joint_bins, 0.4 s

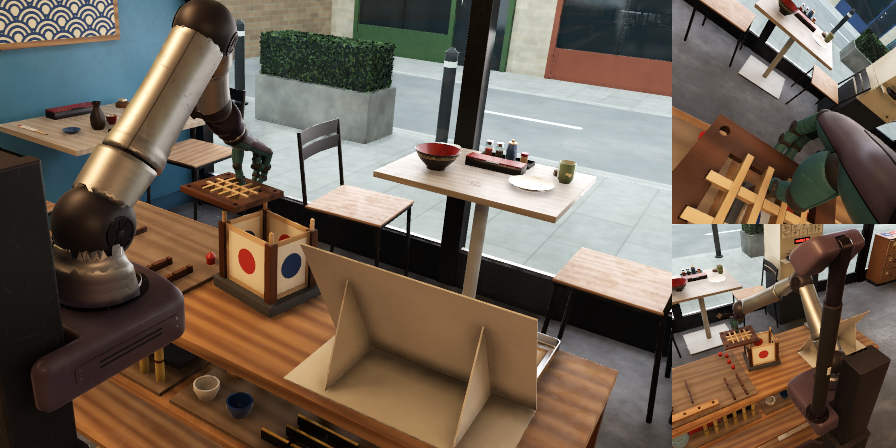R joints -3 44 33 85 -72 41 80, 645 214 1063, 2 0 -100, 99 -11 2, 27, tips 14 26 124, 24 68 125, 6 68 125, -10 42 56, -22 42 51. Torso joints 788. Base. Camera -459 -744 1580, 77 50 -39, 56 -83 5

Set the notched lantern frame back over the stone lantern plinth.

162 112 123 155 131 103 117 32 128 128 128 128 128 128 128 128 128 128 128 128 128 128 128 129 128 128 128
